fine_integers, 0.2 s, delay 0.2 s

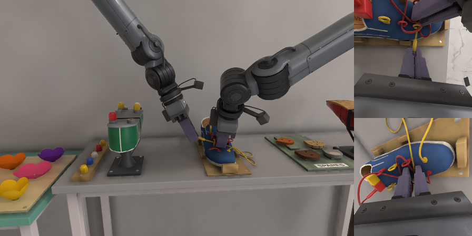R 350 6 72, 54 0 -84, -82 20 -53, 12. L 369 89 82, -7 -45 -89, -99 16 0, 6. Base. Camera -310 172 311, 97 -5 -24, -6 -100 -2
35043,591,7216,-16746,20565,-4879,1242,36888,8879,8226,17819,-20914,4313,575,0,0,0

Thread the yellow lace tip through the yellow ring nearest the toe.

35125,446,7074,-16754,20566,-4945,1251,34733,12247,6939,22656,-18363,3136,22,-1,-5,-1
